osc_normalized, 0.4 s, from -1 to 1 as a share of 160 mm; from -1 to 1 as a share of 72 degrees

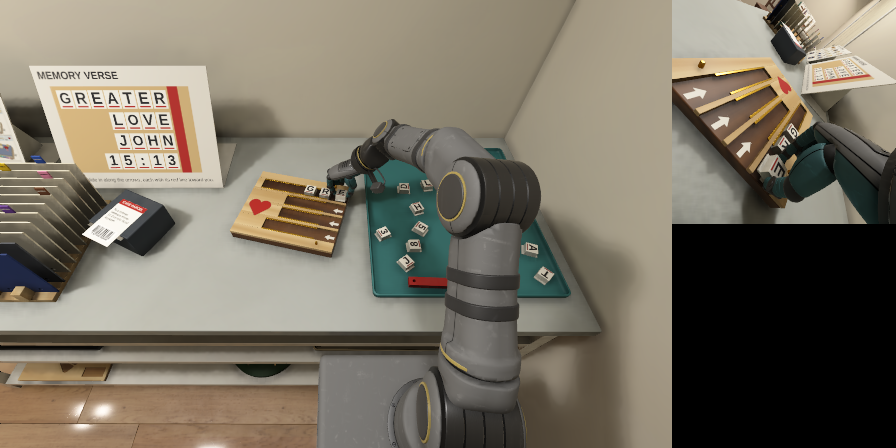R 565 146 43, 9 -3 -100, 24 97 0, 13, tips 13 20 104, 13 53 106, 5 38 52. Base. Head 0 53. Camera 15 159 633, 61 0 -80, 0 -100 0

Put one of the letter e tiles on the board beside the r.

[-0.004, 0.057, -0.023, -0.020, -0.080, 0.000, 1.00, 0.000, 0.000, 0.000, 0.000, 0.000, 0.000, 0.000, 0.000, 0.000, 0.000, 0.000, 0.000, 0.000, 0.000]
